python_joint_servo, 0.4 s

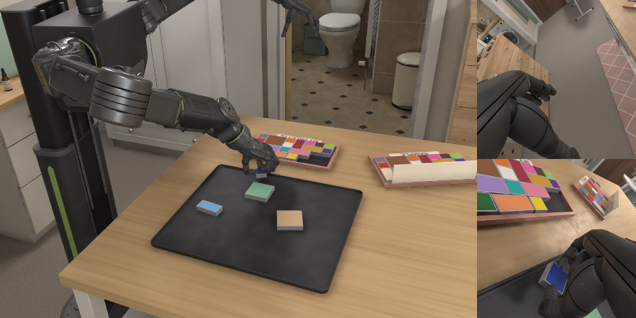R joints 99 42 -124 116 -139 46 -100, 502 -117 868, 0 0 -100, 94 33 0, 13, tips 14 21 90, 14 57 92, 5 37 57, -8 33 51, -17 33 46. L joints 124 69 -111 105 76 -72 49, 539 359 1091, 0 0 -100, -98 -20 0, 81, tips 13 10 103, 18 -89 104, 3 -90 105, -11 -90 102, -24 -88 86. Torso joints 701. Base. Camera 704 -1089 1496, -22 83 -50, 97 23 -5
right.servo_j([1.734, 0.737, -2.170, 2.025, -2.419, 0.811, -1.749])
right.gripper.move(0.013)
right.move_thumb(0.014, 0.021, 0.090)
right.move_index(0.014, 0.057, 0.092)
right.move_middle(0.005, 0.037, 0.057)
right.move_ring(-0.008, 0.033, 0.051)
right.move_little(-0.017, 0.033, 0.046)
left.servo_j([2.157, 1.212, -1.942, 1.835, 1.331, -1.253, 0.850])
left.gripper.move(0.081)
left.move_thumb(0.013, 0.010, 0.103)
left.move_index(0.018, -0.089, 0.104)
left.move_middle(0.003, -0.090, 0.105)
left.move_ring(-0.011, -0.090, 0.102)
left.move_little(-0.024, -0.088, 0.086)
torso.move(0.701)
base.move(0.000, 0.000, 0.000)

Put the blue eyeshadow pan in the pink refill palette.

right.servo_j([1.752, 0.519, -2.060, 1.847, -2.245, 1.002, -1.608])
right.gripper.move(0.000)
right.move_thumb(0.015, 0.027, 0.088)
right.move_index(0.015, 0.050, 0.089)
right.move_middle(0.005, 0.037, 0.054)
right.move_ring(-0.008, 0.033, 0.049)
right.move_little(-0.018, 0.034, 0.043)
left.servo_j([2.157, 1.212, -1.942, 1.834, 1.332, -1.252, 0.849])
